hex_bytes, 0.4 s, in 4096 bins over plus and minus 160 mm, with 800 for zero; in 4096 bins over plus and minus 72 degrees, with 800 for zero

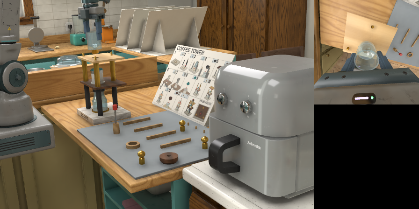R -270 187 1718, 1 100 0, 78 -1 -63, 57. Base. Camera 1422, -1 27 96, 100 5 0

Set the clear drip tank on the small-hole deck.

8027FB82D800800800926800800800
